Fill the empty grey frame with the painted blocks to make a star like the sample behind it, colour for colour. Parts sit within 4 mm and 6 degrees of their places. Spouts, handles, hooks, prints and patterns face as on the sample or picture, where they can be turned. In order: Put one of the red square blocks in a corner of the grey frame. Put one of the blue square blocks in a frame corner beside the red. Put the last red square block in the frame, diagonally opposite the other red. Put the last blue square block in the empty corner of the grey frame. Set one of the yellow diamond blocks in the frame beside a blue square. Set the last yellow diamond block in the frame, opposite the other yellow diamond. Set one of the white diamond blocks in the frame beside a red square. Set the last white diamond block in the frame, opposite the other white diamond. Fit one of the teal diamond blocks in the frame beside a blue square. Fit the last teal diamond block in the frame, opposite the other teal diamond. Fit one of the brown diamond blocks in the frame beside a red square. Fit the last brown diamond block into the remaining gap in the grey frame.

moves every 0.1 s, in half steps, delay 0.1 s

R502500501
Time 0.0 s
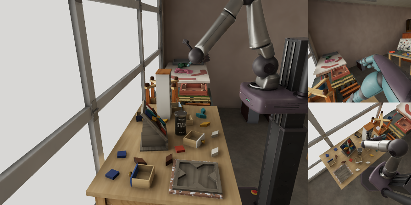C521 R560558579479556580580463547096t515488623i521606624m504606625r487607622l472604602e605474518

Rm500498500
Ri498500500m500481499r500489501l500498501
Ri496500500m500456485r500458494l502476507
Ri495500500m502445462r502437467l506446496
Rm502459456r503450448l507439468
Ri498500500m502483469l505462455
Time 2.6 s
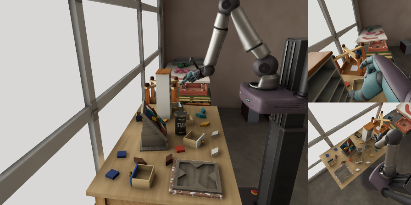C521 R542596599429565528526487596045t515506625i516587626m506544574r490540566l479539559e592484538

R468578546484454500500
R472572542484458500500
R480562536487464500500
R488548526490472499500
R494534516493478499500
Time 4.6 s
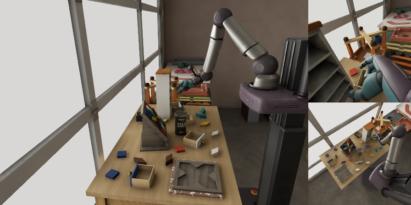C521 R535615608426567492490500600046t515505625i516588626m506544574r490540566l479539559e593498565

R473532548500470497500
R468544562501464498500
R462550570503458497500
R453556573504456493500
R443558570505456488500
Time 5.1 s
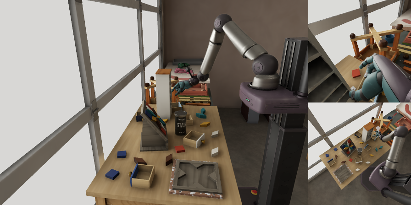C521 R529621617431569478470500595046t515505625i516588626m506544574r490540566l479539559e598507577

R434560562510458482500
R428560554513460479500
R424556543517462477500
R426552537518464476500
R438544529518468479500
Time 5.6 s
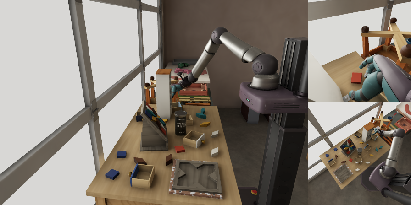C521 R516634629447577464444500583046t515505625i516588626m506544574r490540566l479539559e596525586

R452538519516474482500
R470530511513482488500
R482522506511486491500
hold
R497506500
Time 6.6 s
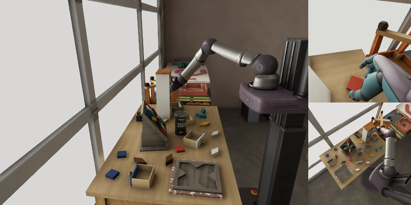C521 R507643634465587465429500570046t515505625i516588626m506544574r490540566l479539559e583538583

R501544493t500503500i500496500
R500546494t500503500i500496500
R500538494t500503500i500496500
R500528494t500503500i500496500
Rt499503500i499495500
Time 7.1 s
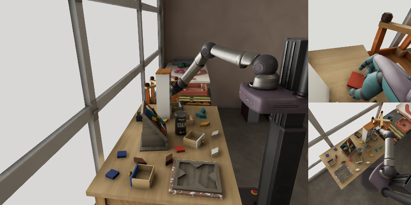C521 R507651633465587465429500570038t515510625i516581626m506544574r490540566l479539559e582544584

Rt500503500i500495500
Rt500503500i500495500
R501498498t500504500i500494500
Rt500504500i500494500
Rt500505500i500494500
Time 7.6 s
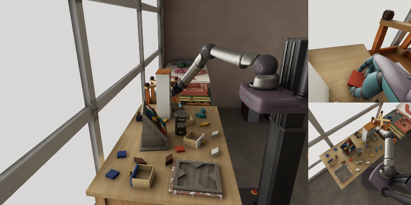C521 R506653633465587465429500570029t515515625i515574626m506544574r490540566l479539559e582546584

Rt500501500i500498500
Rt500505499i500494499m500500499r500500499
Rt501509499i501490498m500500497r500500497l500500498
R501494498t501512498i501488497
R501488498m500500497r500500497l501500497
R504474498t500514498i501487497m500500497r500500497
R508456497m500500497l501501497
R522438490499498502500m500500497r500500497
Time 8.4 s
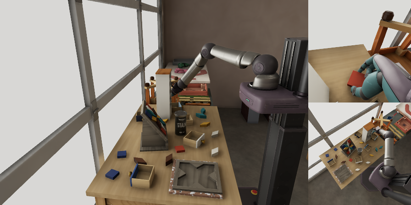C521 R506651633465587465429500570026t515516624i515571625m506544570r490540562l479539556e582545584

R543424484496494502500e531424503
R572420472495490503500m500500497r499500497l500500498
R599424458492484506500
R617434440489482507500m500500497r500501498l500500498
R625446425488480508500
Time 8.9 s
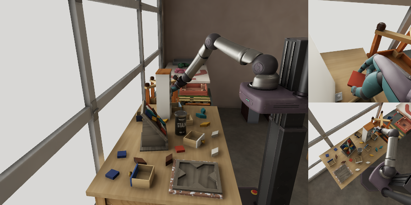C521 R516638629465585461426500567026t514516624i515570625m506544565r490540558l479540553e589530584

R622454409488478508500
R612460396488478508500t502513498m500501499r499501499l500501499e569430496
R594460380488480505500e559434487
R570460365488480505500e547434479
R545458355489482504500t501513498r500501499l500501499e530436468
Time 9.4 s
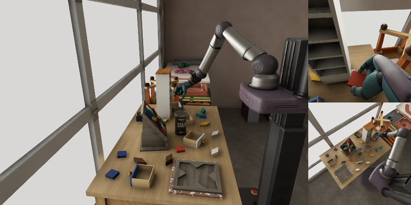C521 R538629612467580451418501557026t515516624i515570625m506545563r490542557l479541551e603514584

R522458348489484504500e517440462
R501458345490486502500e505444457
R485458345492486503500e499448455
R475460345493488502500e492452454
R470462348494490500500e488456453
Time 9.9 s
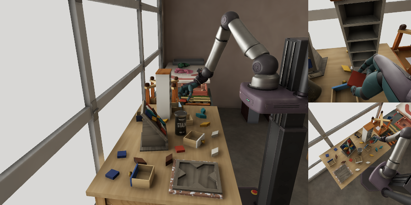C521 R543620582470576442412502548026t515516624i515570625m506545563r490542556l478542550e607502577

R465464347494490500500
R462468347497490500500t499513498r500501500
R461470346497490500500
R461474346497492500500
R464478345497492500500
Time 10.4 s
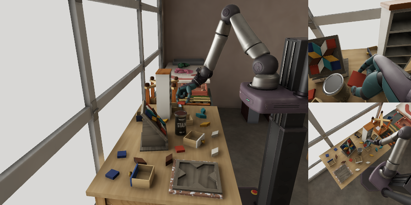C521 R536613552474574438409503542026t514516624i515571625m506545563r490543556l478542550e603494567

R468482344498492499500
R475488342498492499500
R482494340501492498500
R489500341501492498500
R497506340504492498500
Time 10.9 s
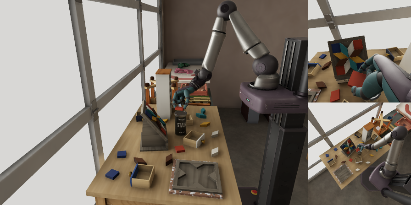C521 R529610521478574436407504537026t514517624i515571625m506545563r490543556l478542550e594490555

R506514342504490498500
R513518343504490498500
R522526345505490497500
R526530346505492497500t502513498
R532536349508492497500
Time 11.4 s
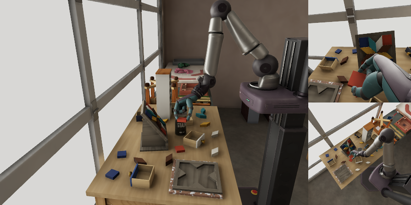C521 R530613489483575437405505530026t514517624i515571625m506545563r490543556l478542550e580491535

R536540350508492497500
R539544352511492496500e466530355
R544548353512492495500e477534351
R547552356515492495500e489536349
R547556359515492495500e499542350
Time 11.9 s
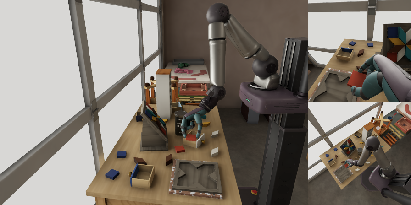C521 R536621459489580441403506525026t515516624i515571625m506545563r490543556l478542550e571496508

R547562361518492494500e509546350
R546568363518490494500
R543570376520492496500
R537568395517492496500
R528560424514494496500
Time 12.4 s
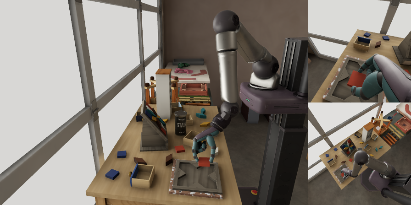C521 R545634432496587450402507520026t515516624i515571625m506545563r490543556l478542550e572506480

R519550453510494498500
R509536477
R505520491
R503508497500498500500
hold
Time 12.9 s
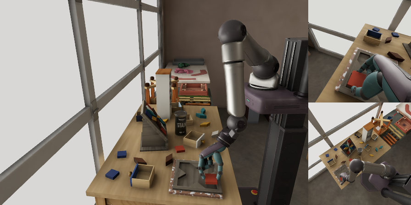C521 R549644421499590456402507517026t515516624i515571625m506545563r490543556l478542550e574514468

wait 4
R502498504
hold
hold
R502498504
hold
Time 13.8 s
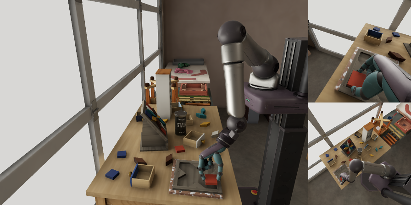C521 R549645421499590456402507517026t515516624i515571625m506545563r490543556l478542550e573514468

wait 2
R500510500
R498520499
R497522497t500513498
R498516499
R503512500498500506500
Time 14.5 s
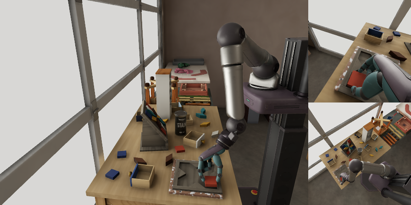C521 R549647421499590456402507517026t515516624i515571625m506545563r490543556l478542550e572516467

R504508501494500510500
R508504499494500510500
R508502499
hold
hold
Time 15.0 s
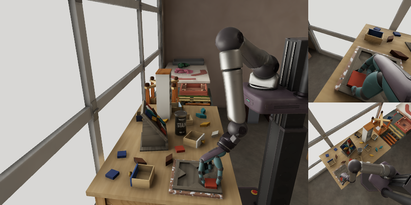C521 R549649421495589454401503517026t514516624i515571625m506545563r490543556l478542550e571520466

hold
hold
R502500501499500502500t500506499i501494499
Rt499500500i500499500
Rt500498500i500502500
Rt500496500i500504500
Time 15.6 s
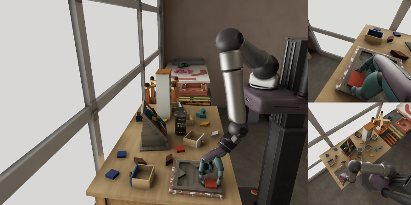C521 R549649420494588453401503516028t514516624i515572626m506545563r490543556l478542550e571520466

Rt500490500i500513500m500499503r500499502l500499501
R503498503t500484500i500517500m500500506r500500504l500499503
R503490503t500484500i500512500m500500506r500499505l501498506
R500478503499502502500t501492499m500500506r500499503
R493464505496504502500t501503500i501503500m500499505r500497504l500500502
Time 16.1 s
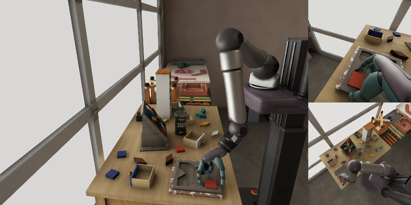C521 R549649421494588453401502517052t514499624i515588626m506544569r490542560l479540555e571520466

R482456511493510502500t500506500i501500500m500499504r500498503l500500502
R459456526487516502500r500498503
R437464540482524506500t500503500i500499500r500500502
R411474558478532507500r500500502l500500502
R395482571474538509500
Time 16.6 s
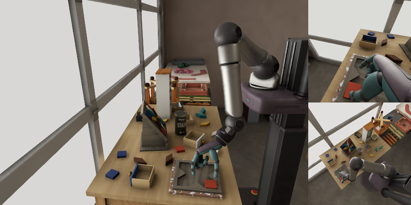C521 R542641424488584448403502526047t515504624i515588626m506543574r490540565l478539558e571515471

R386482579475542510500
R385480586477544512500
R385474586482546511500
R385474586485546511500
R382474580489548509500
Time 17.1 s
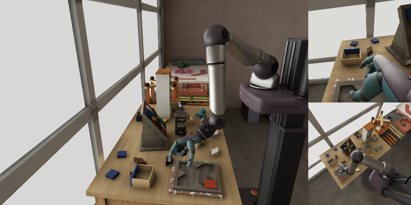C521 R518637439466574442415502552046t515505624i515588626m506543574r490540566l478539559e563517482

R380480576492548509500
R375486569494550508500
R372496564495550506500
R368502556496550505500
R368508553499550504500
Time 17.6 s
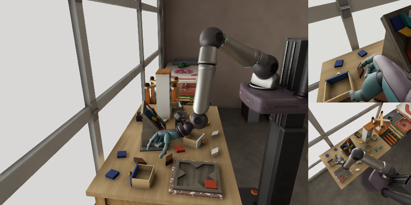C521 R492634454445569454437501577046t515505624i515588626m506543574r490540566l478539559e560519487

R368514553500550503500
R371518558502552501500
R382518573501552498500
R398518586501550498500
R426518592500544497500
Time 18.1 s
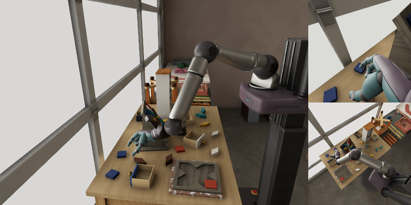C521 R466638466431569476467500594046t515505624i515588626m506543574r490540566l478539559e554533487

R453520586500536497500
R475522566501528498500
R489522541500520500500
R496516520502512501500
hold
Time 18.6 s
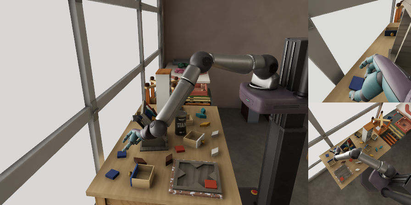C521 R457642480429570491488500599046t515505624i515588626m506543574r490540566l478539559e551544491

R502502504
hold
hold
R496516502t500505500i500496500
R492532501
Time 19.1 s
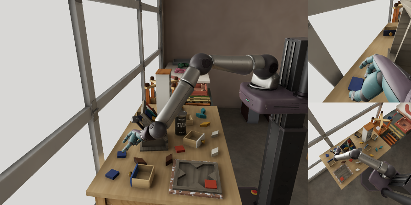C521 R457643481428569493490500600046t515505624i515588626m506543574r490540566l478539559e550547491

R489546501t500505500
R487546500t500504500i500496500
R490540502t500504500i500496500
R493528502t500504500i500496500
R497516503t500504500i500496500
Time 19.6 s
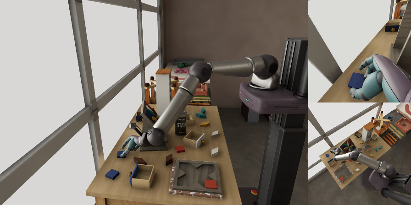C521 R454651481428570493490500600035t515512624i515581626m506543574r490540566l478539559e550556490

Rt500503500i500495500
Rt500504500i500495500
Rt500504500i500494500
Rt500504500i500494500
Rt500499500i500497500
